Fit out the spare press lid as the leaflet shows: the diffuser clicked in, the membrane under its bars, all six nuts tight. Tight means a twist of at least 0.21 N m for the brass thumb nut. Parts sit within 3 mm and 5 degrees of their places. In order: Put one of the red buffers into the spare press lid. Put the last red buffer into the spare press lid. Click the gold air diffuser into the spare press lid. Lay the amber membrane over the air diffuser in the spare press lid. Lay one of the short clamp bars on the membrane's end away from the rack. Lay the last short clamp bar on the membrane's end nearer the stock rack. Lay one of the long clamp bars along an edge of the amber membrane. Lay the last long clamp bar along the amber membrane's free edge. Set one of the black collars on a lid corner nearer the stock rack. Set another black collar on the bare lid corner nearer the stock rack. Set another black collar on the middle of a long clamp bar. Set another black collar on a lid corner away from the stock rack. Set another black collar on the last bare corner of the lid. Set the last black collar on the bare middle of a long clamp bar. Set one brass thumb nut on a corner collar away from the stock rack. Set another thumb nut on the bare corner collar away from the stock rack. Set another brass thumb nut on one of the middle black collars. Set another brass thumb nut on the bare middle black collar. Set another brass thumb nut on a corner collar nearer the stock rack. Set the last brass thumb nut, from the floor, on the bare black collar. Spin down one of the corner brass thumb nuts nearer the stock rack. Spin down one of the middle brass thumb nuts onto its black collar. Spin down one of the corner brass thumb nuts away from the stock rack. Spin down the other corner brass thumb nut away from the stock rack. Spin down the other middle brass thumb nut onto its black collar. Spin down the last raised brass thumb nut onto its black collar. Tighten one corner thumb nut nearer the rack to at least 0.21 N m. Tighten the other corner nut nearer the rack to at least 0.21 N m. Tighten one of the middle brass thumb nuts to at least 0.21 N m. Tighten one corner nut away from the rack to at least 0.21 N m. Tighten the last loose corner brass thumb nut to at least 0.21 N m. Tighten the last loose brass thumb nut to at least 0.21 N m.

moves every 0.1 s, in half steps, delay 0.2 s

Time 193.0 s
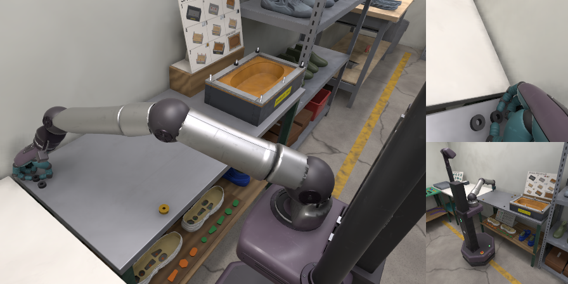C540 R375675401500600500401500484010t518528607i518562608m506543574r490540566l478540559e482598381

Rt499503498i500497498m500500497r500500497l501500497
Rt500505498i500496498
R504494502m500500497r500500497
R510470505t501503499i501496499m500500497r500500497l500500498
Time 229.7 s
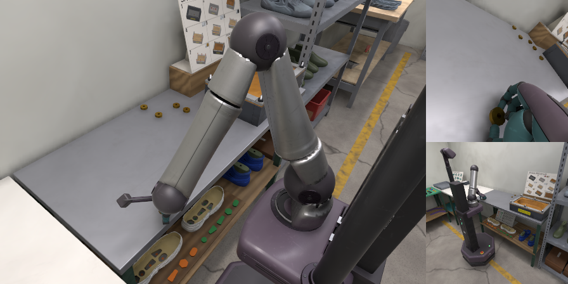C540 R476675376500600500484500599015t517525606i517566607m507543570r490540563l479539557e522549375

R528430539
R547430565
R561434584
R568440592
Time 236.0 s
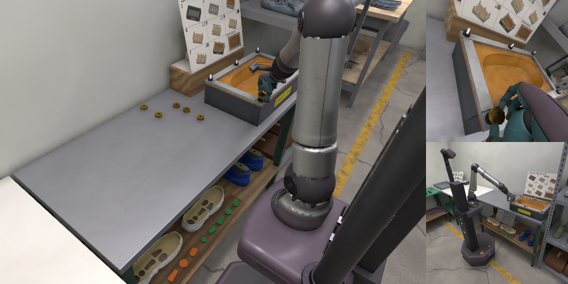C540 R555644487500600500484500599014t517526607i517566608m507544565r490542558l478541552e554541389

R462472501t499495500i499506500
R426478503t499493501i499507500m500499504r500498503l501498502
R396494502t499496500m500500506r500499504l500499503
R378508502t500499499m500500506r500499505
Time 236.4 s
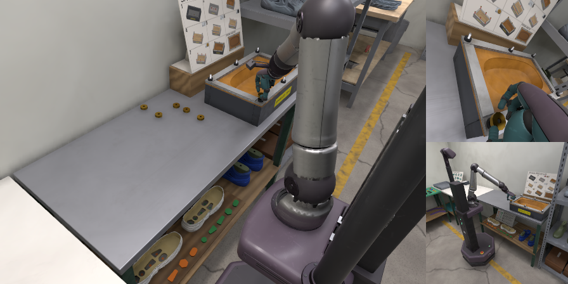C540 R551641488500600500484500599021t517521607i517571608m507544565r490542559l478541553e553541388

R372512501t500501499m500500505r500500504l500500502
R371514502r500499503
R371514502m500500502r500500502l500500502
R371518502
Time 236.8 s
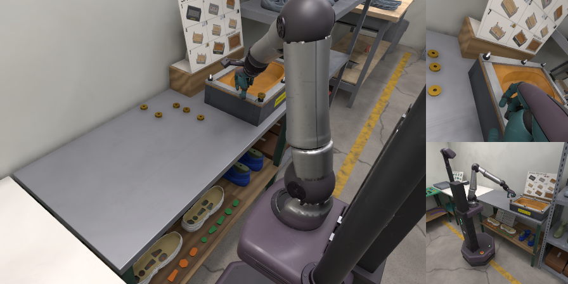C540 R529642488500600500484500599025t516519607i516574608m507543573r490541564l478540556e544543387

R372520501l501500502
R372522501
R374522503
R374526503l500499501e411552497
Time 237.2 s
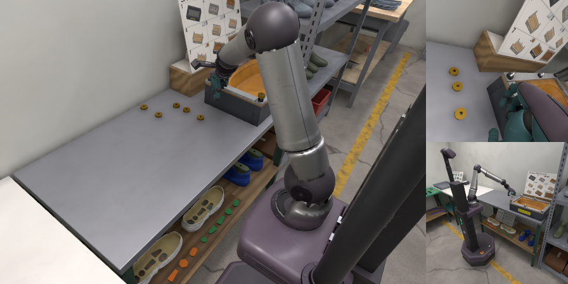C540 R506645489500600500484500599024t516519607i516574608m507544574r490541566l478540558e529547388

R375528501e414558497
R374530500e416562498
R375530501e422566501
R376532503e426570503
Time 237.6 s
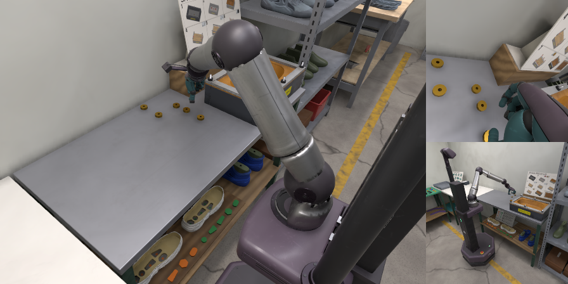C540 R483650490500600500484500599024t516519607i516574608m507544574r490541566l478539559e514556387

R382532503e433572505
R406538501
R435542500
R467532502
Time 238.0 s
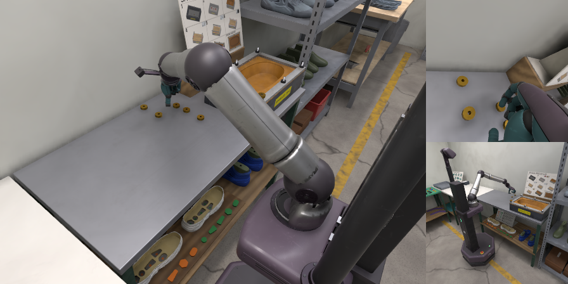C540 R462656490501600500484500599024t516519607i516574608m507544574r490541566l478539559e501568388

R487516500
hold
hold
hold
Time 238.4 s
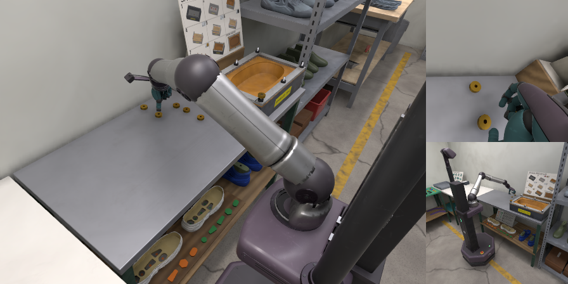C540 R455661490500600500484500599024t516519607i516574608m507544574r490541566l478539559e496575389

hold
R504498502
hold
R504498502
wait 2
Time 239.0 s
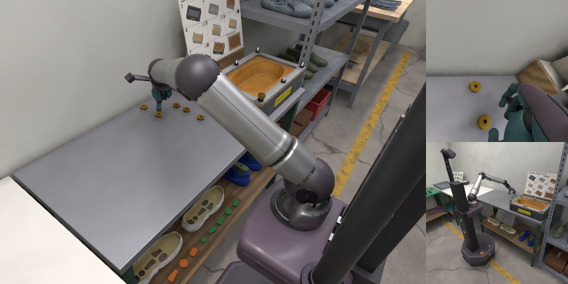C540 R455661490500600500484500599024t516519607i516574608m507544574r490541566l478539559e496575389

R504518502
R504538502
R504556502
R503558500t501504500i501495500
R503552500
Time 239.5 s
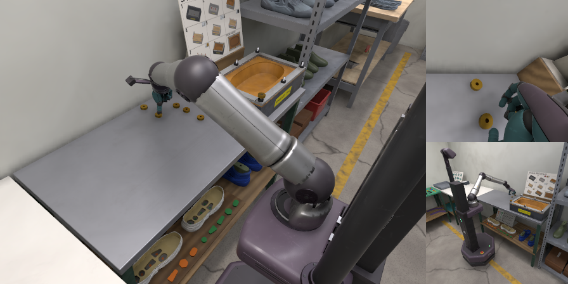C540 R455665491500600500484500599024t516519607i516574608m507544574r490541566l478539559e495576389

R502540499i501495500
R503524500t500503500i500495500
Ri500495500
Rt500503500i500495500
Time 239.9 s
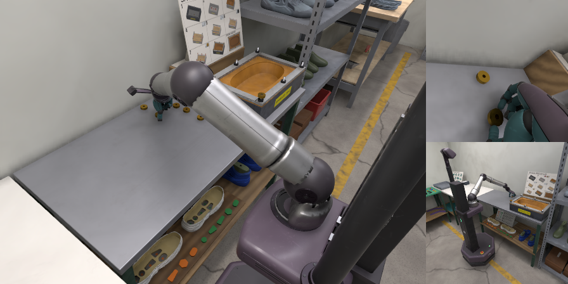C540 R456674491500600500484500599018t517523607i517569608m507544574r490541566l478539559e493580391

Rt500499499i500499499
Rt500502498i500497498m500500498r500500498l501501498
Rt500502499m500500497r500500497
Rt500504499m500500497r500500497l501500497
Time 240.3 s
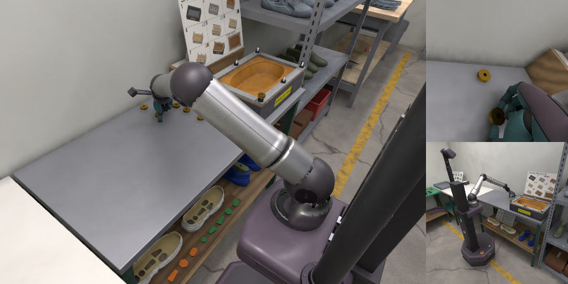C540 R456675491500600500484500599016t517524606i517566608m507544574r490541566l478539559e493581392

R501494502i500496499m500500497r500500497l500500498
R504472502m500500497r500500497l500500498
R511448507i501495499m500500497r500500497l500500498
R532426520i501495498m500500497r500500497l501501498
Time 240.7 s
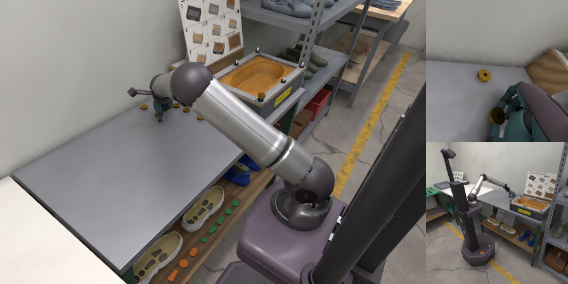C540 R456675491500600500484500599013t517526606i517566608m507544570r490540562l479540556e493581392

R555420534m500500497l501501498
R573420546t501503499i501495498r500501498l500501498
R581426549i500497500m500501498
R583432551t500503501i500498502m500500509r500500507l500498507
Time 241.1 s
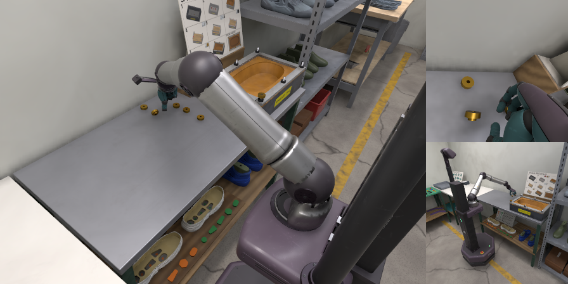C540 R462662495500600500484500599009t517528605i518561606m507544566r490540559l479541553e497575392

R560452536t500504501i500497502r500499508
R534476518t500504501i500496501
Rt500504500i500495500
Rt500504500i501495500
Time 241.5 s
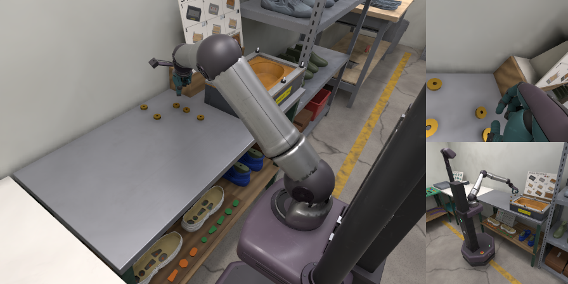C540 R474652503500600500484500599003t517532606i518558608m507543573r490540565l479539559e506567397

R502498499i501495500
Rt500499500i500501500
R492496491t499486500i497519499
R477492480i497522500
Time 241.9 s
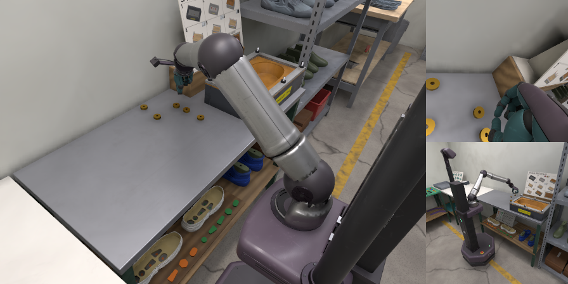C540 R474652503500600500484500599000t518536606i519552608m507544574r490540566l479539560e507567398

R455498462t499489501
R435510448t499495500
R425524440t500497500
R423532437
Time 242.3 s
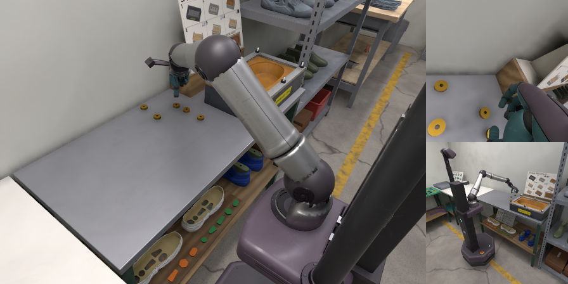C540 R469651499500600500484500599022t516522607i516573608m507544574r490540566l479539560e505567395

R437540448
R458546463
R479536481
R494520492
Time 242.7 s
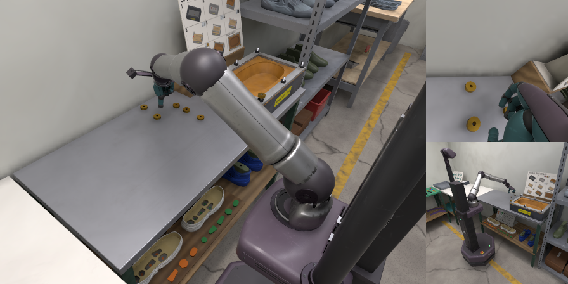C540 R456657489500600500484500599024t517520607i516574608m507544574r490540566l479539560e498571388

hold
hold
hold
R501518502
